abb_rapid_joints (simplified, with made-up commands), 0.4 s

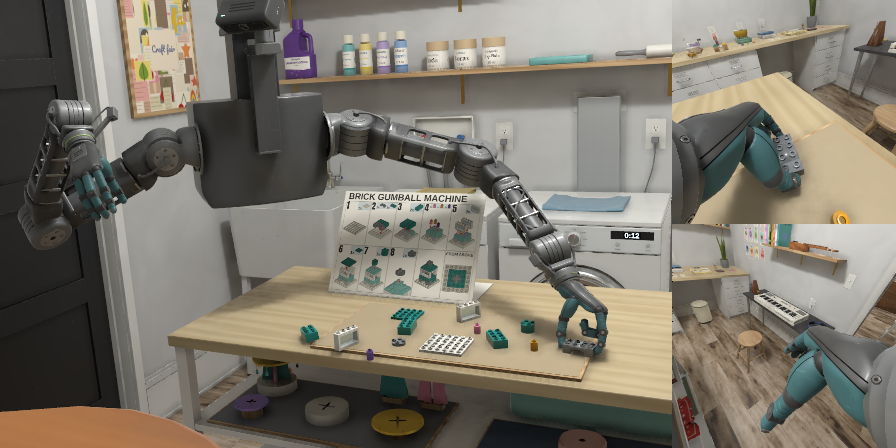R joints -12 60 52 135 83 -94 48, 380 -383 393, 11 41 -91, 97 -26 0, 96, tips 15 -12 123, 21 106 124, 4 106 125, -13 107 122. L joints 63 59 -91 62 71 -19 61, 662 502 25, 24 -36 -90, -82 -57 0, 39, tips 15 -9 124, 15 -84 125, 6 -43 75, -10 -40 66. Torso joints 437. Base. Camera 1935 -416 645, -93 29 -21, 31 95 -7
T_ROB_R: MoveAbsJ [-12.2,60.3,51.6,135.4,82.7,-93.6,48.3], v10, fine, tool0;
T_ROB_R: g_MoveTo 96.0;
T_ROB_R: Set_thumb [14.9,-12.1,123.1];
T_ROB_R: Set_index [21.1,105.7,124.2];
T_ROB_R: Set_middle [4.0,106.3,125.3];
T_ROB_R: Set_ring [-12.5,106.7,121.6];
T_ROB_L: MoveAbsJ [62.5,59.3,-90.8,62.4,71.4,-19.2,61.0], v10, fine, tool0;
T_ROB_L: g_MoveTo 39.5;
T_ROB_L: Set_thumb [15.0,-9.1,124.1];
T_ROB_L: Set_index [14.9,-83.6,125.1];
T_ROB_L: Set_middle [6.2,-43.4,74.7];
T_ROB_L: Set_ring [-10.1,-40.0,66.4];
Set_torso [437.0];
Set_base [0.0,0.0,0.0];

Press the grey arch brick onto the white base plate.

T_ROB_R: MoveAbsJ [-12.3,60.1,51.6,135.5,82.6,-93.6,48.2], v10, fine, tool0;
T_ROB_L: MoveAbsJ [65.3,61.7,-92.8,65.8,78.5,-19.6,52.3], v50, fine, tool0;
T_ROB_L: g_MoveTo 24.2;
T_ROB_L: Set_thumb [16.1,-22.7,123.2];
T_ROB_L: Set_index [15.8,-69.8,124.2];
T_ROB_L: Set_middle [6.3,-43.5,70.5];
T_ROB_L: Set_ring [-10.1,-40.1,62.1];
Set_torso [437.9];
Set_base [-0.2,0.1,0.0];
